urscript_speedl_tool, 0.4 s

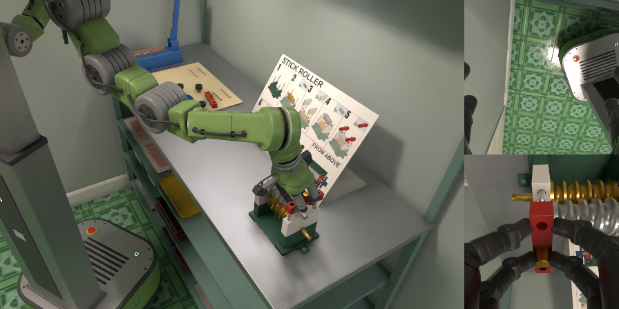R 166 642 621, 31 93 19, -51 -1 86, 13, tips 19 -14 145, 18 15 146, -18 12 146, -18 -11 146. L -585 626 1410, 0 100 0, 63 0 -78, 126, tips 18 74 147, 18 -74 147, -18 -74 147, -18 74 147. Base. Camera 809, 1 63 77, 100 -2 0

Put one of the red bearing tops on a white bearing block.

speedl(in_tool([0.016, -0.001, 0.041, 0.00, 0.00, 0.00]), a=5) # right
rq_move(255) # right
set_thumb([0.000, 0.000, 0.000]) # right
set_index([0.000, 0.000, 0.000]) # right
set_middle([0.000, 0.000, 0.000]) # right
set_ring([0.000, 0.000, 0.000]) # right
speedl(in_tool([0.000, 0.000, 0.000, 0.00, 0.00, 0.00]), a=5) # left
rq_move(0) # left
set_thumb([0.000, 0.000, 0.000]) # left
set_index([0.000, 0.000, 0.000]) # left
set_middle([0.000, 0.000, 0.000]) # left
set_ring([0.000, 0.000, 0.000]) # left
set_base([0.000, 0.000, 0.000])
